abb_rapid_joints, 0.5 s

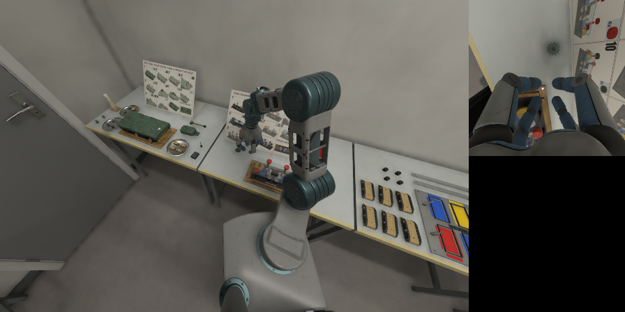R joints 30 -51 21 115 0 45 100, 530 44 96, -1 -1 -100, 20 -98 0, 35, tips 0 -27 157, 27 0 158, 0 27 158, -27 0 157. Torso joints 573. Base. Camera 12 158 755, 58 -4 -82, -7 -100 0
MoveAbsJ [29.9,-51.2,20.8,114.8,0.1,45.0,99.7], vmax, fine, tool0;
g_MoveTo 35.4;
Set_thumb [0.0,-27.2,157.3];
Set_index [26.9,0.0,157.6];
Set_middle [0.0,27.2,157.7];
Set_ring [-26.9,0.0,157.4];
Set_torso [572.9];
Set_base [0.0,0.0,0.0];

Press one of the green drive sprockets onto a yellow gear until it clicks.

MoveAbsJ [24.1,-48.0,34.4,100.8,0.3,44.9,78.2], vmax, fine, tool0;
Set_thumb [0.0,-26.6,157.3];
Set_index [26.7,0.0,157.5];
Set_middle [0.0,26.8,157.6];
Set_ring [-27.2,0.0,157.3];
Set_base [-0.2,0.0,0.0];
